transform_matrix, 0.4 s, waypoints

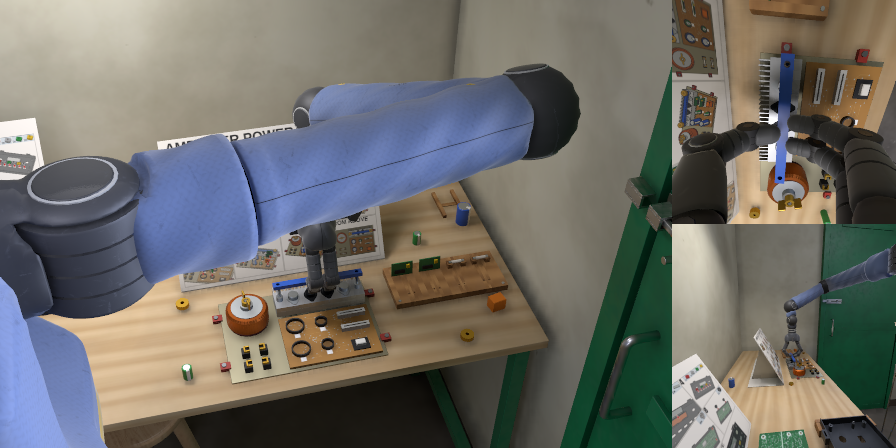R 511 -585 69, -3 1 -100, -100 4 3, 6, tips 0 -16 159, 15 13 160, -15 13 160. Base. Camera -591 -313 1180, 73 -21 -65, -27 -96 -1
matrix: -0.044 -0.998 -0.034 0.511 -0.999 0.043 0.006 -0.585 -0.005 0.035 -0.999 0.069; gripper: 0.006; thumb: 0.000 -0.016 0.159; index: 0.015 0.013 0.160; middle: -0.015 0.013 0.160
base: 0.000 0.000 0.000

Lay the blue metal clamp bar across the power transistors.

matrix: -0.043 -0.999 -0.034 0.511 -0.999 0.042 0.008 -0.586 -0.006 0.034 -0.999 0.056; gripper: 0.000; thumb: 0.000 -0.001 0.149; index: 0.015 0.001 0.153; middle: -0.015 0.001 0.153
